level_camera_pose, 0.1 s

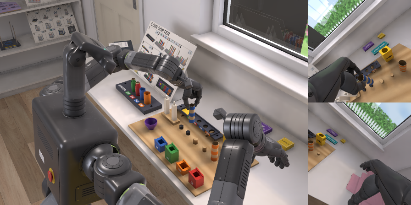R 270 713 738, 0 100 0, 85 0 53, 96, tips 15 -12 123, 21 106 124, 4 106 125, -13 107 122, -28 104 102. L 127 803 1195, 0 100 0, -85 0 -53, 10, tips 15 -28 124, 16 -61 126, 6 -44 69, -10 -41 60, -21 -40 55. Base. Camera 985, -2 55 84, 100 3 0
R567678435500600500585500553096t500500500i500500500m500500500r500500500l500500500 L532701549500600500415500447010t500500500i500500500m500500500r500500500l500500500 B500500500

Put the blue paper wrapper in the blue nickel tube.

L524695560500600500415500447000t500494499i500506499m500500498r500499498l500500498
